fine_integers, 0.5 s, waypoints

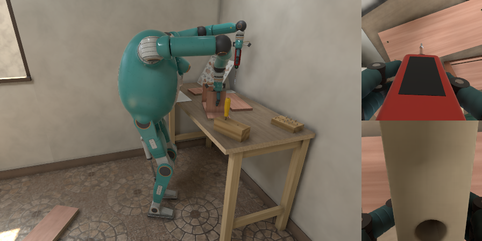R 372 47 840, 0 2 -100, -11 99 2, 11, tips 0 -13 144, 12 15 146, -12 15 146. L 525 341 1061, -1 2 -100, -15 -99 -2, 35, tips 0 25 145, 12 -26 146, -12 -26 146. Base. Camera 234 -1325 1325, -6 91 -41, 100 7 1
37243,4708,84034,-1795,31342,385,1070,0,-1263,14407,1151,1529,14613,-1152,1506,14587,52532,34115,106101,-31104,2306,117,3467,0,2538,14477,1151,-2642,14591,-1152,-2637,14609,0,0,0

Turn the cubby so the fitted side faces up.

37169,4698,87584,-1627,31156,4150,0,0,2630,11425,1152,-2297,12384,-1151,-2219,12458,52480,34032,106224,-31098,2306,113,1969,0,-1893,12017,1151,1445,12400,-1152,1297,12646,-1,5,0
